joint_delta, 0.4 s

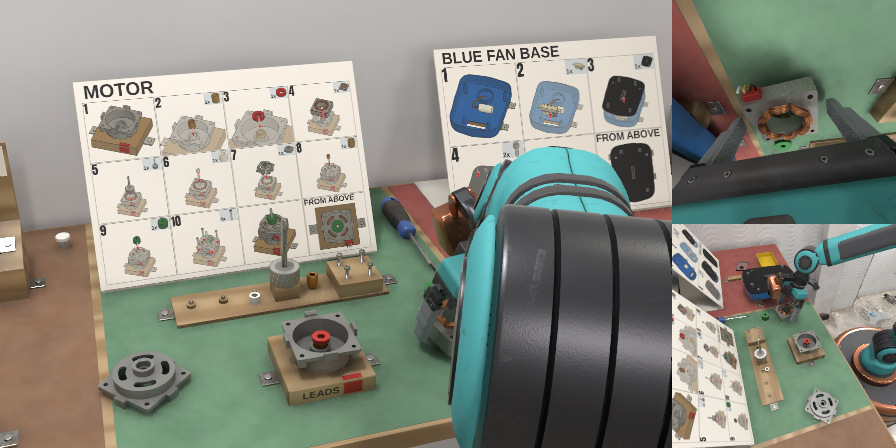R joints 39 -10 125 17 49 -46, 493 -293 31, 35 -1 -94, 4 100 0, 108. Camera -180 280 655, 76 -43 -49, -48 -88 2

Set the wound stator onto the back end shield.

R500499500497500501431
